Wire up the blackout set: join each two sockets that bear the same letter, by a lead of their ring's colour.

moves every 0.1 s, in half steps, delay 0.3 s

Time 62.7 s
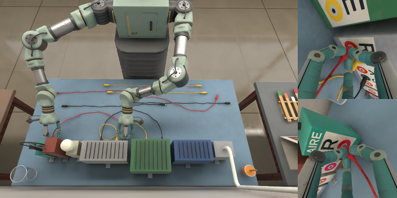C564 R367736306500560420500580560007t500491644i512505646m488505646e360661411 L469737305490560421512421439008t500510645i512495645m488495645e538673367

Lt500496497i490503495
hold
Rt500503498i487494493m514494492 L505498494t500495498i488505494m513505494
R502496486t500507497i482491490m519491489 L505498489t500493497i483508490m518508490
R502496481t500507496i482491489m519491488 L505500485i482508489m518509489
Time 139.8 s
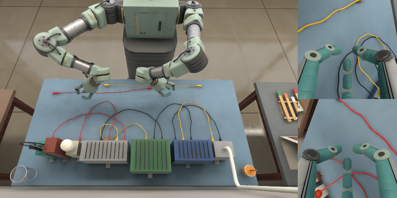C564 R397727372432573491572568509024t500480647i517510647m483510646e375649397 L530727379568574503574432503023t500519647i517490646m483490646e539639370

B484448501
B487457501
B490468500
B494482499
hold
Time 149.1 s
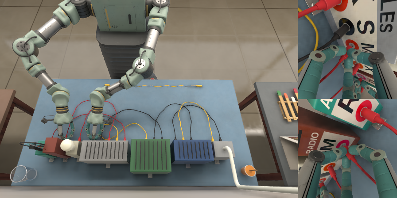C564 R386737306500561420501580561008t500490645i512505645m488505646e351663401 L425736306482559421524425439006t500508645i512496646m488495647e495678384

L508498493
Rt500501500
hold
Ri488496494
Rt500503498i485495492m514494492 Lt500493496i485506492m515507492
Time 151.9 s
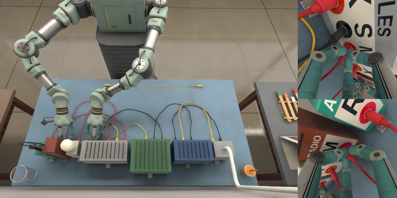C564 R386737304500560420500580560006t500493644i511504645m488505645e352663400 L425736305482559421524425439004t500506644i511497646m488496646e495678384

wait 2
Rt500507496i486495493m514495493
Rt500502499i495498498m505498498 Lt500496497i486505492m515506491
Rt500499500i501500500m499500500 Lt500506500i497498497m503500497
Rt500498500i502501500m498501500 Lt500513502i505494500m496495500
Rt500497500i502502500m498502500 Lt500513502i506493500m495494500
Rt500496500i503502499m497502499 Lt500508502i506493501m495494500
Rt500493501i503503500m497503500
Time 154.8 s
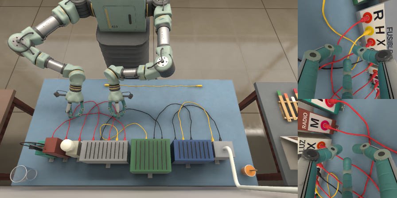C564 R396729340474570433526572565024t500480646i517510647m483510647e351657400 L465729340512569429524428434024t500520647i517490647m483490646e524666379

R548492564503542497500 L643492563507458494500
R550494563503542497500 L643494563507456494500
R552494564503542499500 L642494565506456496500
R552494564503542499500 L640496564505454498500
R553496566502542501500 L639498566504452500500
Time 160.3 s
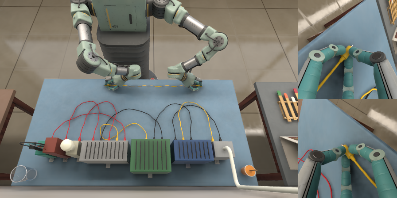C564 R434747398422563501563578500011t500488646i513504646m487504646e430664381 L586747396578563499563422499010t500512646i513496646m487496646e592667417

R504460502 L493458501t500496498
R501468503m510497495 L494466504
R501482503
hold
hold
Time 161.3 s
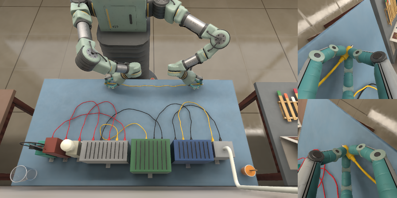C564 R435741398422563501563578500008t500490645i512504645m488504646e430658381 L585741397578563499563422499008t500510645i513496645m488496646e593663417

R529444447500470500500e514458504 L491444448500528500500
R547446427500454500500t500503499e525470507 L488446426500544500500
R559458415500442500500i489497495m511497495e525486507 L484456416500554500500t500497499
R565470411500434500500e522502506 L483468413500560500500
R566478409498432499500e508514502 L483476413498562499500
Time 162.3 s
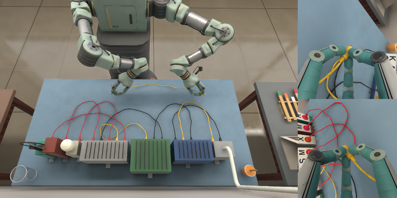C564 R453728371435563457552578535008t500490645i512504645m488504646e434653382 L581728370566563459553422467008t500510645i513496645m488496646e598660425

R567504407495432496500e434612500 L483500407500566500500
R564508404494434493500e427614506 L484504405500568500500
R563510401493434492500e436596510 L484508400497568501500
R562514394492436488500 L485512398497568501500
R563516390491440485500 L487516395497564501500
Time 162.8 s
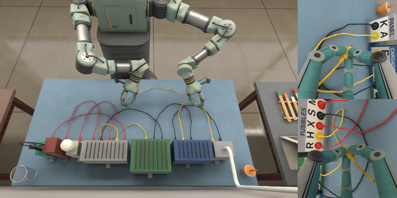C564 R469728350465563431530577556008t500490645i512504645m488504646e422671381 L578728349540563433532422446008t500510645i513496645m488496646e601659430

R554520391492450483500 L488518396497554501500
R540520397494464484500 L489520398496542500500
R521522411497480488500 L493522413497524501500
R508518429 L495520429
R502514453498498495500 L496512452
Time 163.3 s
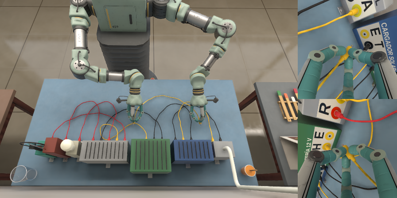C564 R484732326502561421512579561008t500490645i512504645m488504646e415677381 L574731325506561421505421439008t500510645i513496645m488496646e598659424

R498508471 L498506471
R499502488499500497500 L498500486
L500498496498500499500
R499498502
Lm512503494
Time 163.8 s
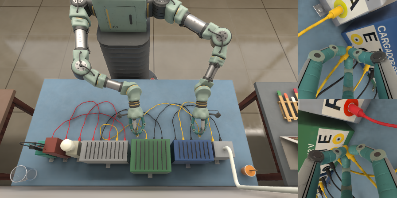C564 R486735312509560420512579560008t500490645i512504645m488504646e417678382 L573735312500561421500421439008t500510645i513496645m488496646e592661416

Lt500498499i488503494
R497498501
R500500496 L495500496
R503504488 L492504488
R504504482 L491506481
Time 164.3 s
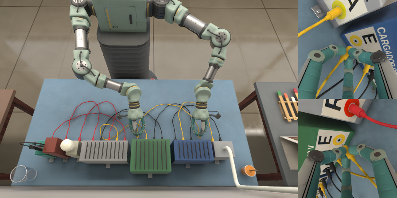C564 R486736312509560420512579560008t500490645i512504645m488504646e417678382 L573735312500560420500420440008t500511645i513496645m488496646e592661416

R501502478 L493502477
R498498479i489497494 L497498479
R499496484m511497494 L497496483
R498496486t500502499 L497496488
R497496488 L499496488
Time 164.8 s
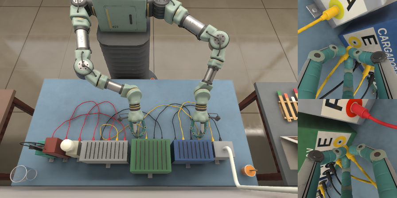C564 R487737308509560420512579560008t500490645i512504645m488504646e420679382 L573737308500560420500420440008t500511645i512496645m488496646e589662412

R498498490 L498496490
R494496489i489497495 L498494490
R494496489 L499494488
R493496486i490496496 L497496488
Rm512497495 L497496488
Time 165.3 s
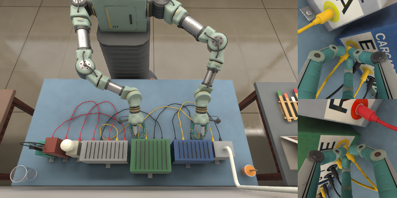C564 R487737306509560420512579561008t500490645i512505645m487504645e422678382 L573737305500560420500420440008t500510645i512496645m488496646e587662409

Ri491494496 Lt500499500i489505495
Ri491493495
Lm511505495
Rt500499501 Li488504494
hold
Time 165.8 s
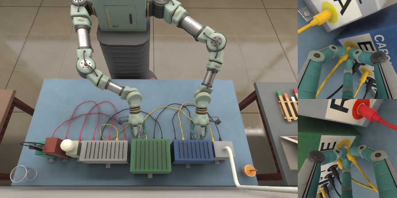C564 R487737305510560421512578561008t500491644i511507645m487505646e422678382 L572737304500561420500420439008t500510645i512495645m488495645e586662408

R491496496m513496494 Lm511505494
R490496502498500499500i491493495
R493496506t500501500
Rt500501499i490496495
R496496500t500502499i489497495
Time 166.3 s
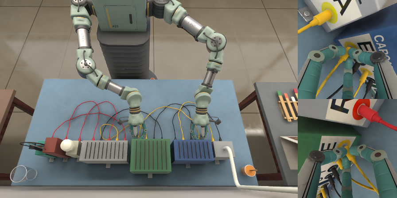C564 R487737305510560421512578561008t500490645i512505645m487505645e421678382 L572737304500561421500421439008t500510645i512495645m488495645e586662408

R495496496
R494496493i488498495
R493496490m511496494
R494496489
R495496487
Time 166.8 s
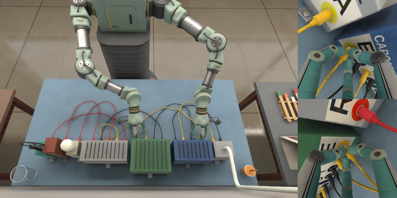C564 R487737305510560421513578561008t500490645i513503645m488505645e421678382 L573737304500561421500421439008t500510645i512495645m488495645e586662408

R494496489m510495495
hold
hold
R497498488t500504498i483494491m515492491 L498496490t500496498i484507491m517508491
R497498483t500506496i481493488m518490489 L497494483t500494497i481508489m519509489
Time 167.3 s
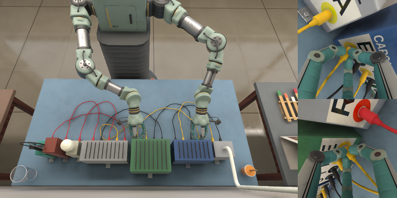C564 R487736305510560421513578561008t500491645i513504645m488505645e421678382 L572736304500561420500420439008t500510645i512495645m488495645e586662408

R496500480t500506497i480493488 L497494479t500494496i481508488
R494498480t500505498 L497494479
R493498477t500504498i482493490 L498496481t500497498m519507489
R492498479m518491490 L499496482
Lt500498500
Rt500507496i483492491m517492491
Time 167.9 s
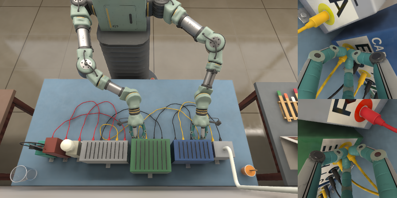C564 R487737303510560421513578561006t500493644i511505644m488505644e423678382 L572736302500561421500421439004t500507643i511497644m489497645e584661406

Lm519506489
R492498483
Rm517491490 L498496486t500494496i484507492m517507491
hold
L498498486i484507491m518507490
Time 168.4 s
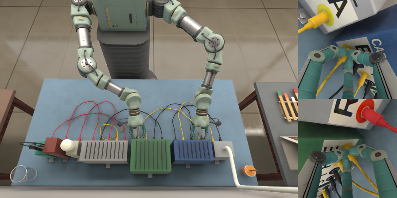C564 R487737303511560421513578561005t500494643i512506645m488506645e423678383 L572736302500561421500421439004t500506643i511496644m489497644e583661406

R491498485 L497498488
R495498498 L498498499t500496497
R497498507 L498498510t500495497
R498498510 L499498511
hold
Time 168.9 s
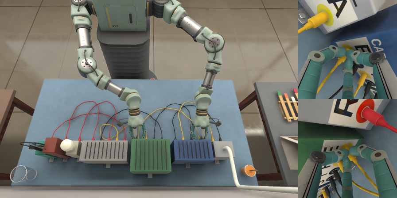C564 R487737303510560421513578561005t500494643i511506645m488506645e423678383 L572736302500561421500421439003t500505642i511496644m489496645e584661406

Rt500507495i484493491m518493490 Li483505491m517505491
hold
Ri484494491 Lt500493496
hold
hold
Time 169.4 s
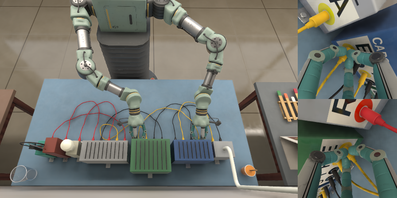C564 R487737303510560420513579561006t500493643i511504645m488505645e422679382 L572736303500560420500420440004t500506643i511497644m489497645e586662408

Rt500504498i492497496m509497496 Lt500497498i492503496m509503496
Rt500501500i499500500m501500500 Lt500500499i499500500m501500500
Rt500499500i501501500m499501500 Lt500501500i501499500m499499500
Rt500497500i502501500m498501500 Lt500502500i502498500m498498500
Rt500496499i503502499m498502499 Lt500503500i503498499m498497499
Rt500497500 Lt500503500i503498500m498498500
Ri501501500m499501500 Li501499500m498497500
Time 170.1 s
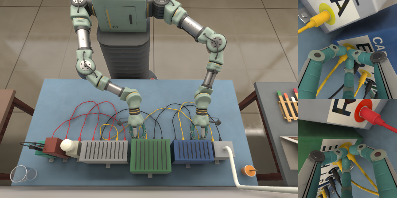C564 R487737304510560420513579560010t500491643i513505645m485506646e422679382 L573736303500560420500420440008t500508643i513497645m486497645e586662408

Rt500497501 L497496503m499498500
R499494506t500495502i501502501m499501501 L496494505t500501500
R499492513t500494502i501503501m499502501 L497492512t500505502i501498501m500498501
R497484521t500495502i502503501e497488497 L497484521t500507502i502496501m499497501
R497474530 L499474530t500506503i502496502
R497458540t500498501i501501501m500501501 L497458540t500504502m499498501
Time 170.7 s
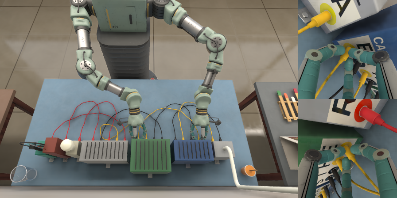C564 R487737304510560420513579561018t500485645i515507645m484507646e422678382 L572737303500560420500420440013t500512643i515495644m484494645e586662409

R497444549 L497444549m499498501
R497430560m500501500 L498430561t500501500
R499418570 L499418570t500501500i500499500
R498416581 L498416581e549472580
R499418590 L498418587
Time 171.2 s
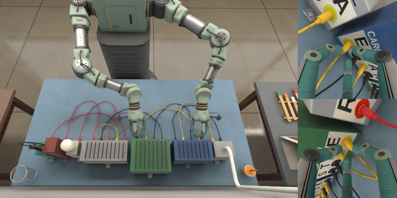C564 R487730311510560420513579560023t500481646i517510646m483509647e416673381 L572729311500560420500420440022t500519647i517491646m483491646e593655416

R499430590 L499430588
R498444581 L498444581500502500500
R498464563 L497462565e526508563
R498476543 L497476545
R499488526 L497486525
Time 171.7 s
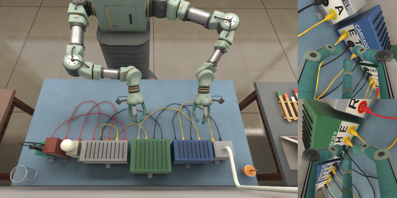C564 R487713329510559420513579560023t500481646i517510647m483510646e411665379 L573713328500560420500420440023t500520647i517490646m483490647e603650435

R499492513
hold
hold
L498496504
R498496504
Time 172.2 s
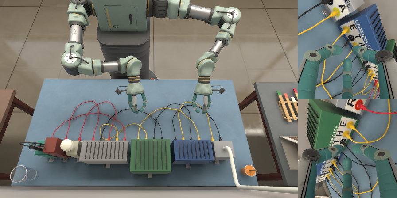C564 R487709336510560420513579560023t500481646i517510647m483510646e412663379 L572709335500560420500420440023t500520647i517490646m483490647e605652441

hold
hold
hold
hold
hold
hold
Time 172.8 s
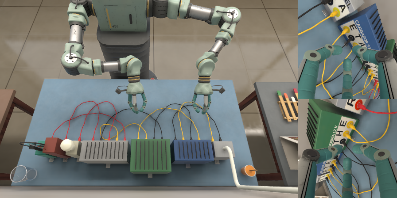C564 R487709336510560420513579560023t500481646i517510647m483510646e412663379 L573709336500560420500420440023t500520647i517490646m483490647e605652442

hold
hold
hold
hold
hold
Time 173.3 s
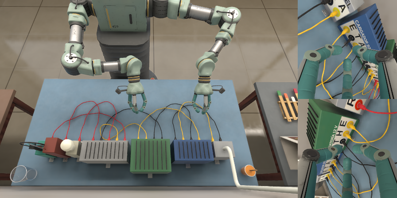C564 R487709336510560420513579560023t500481646i517510647m483510646e412663379 L573709336500560420500420440023t500520647i517490646m483490647e605652442

done
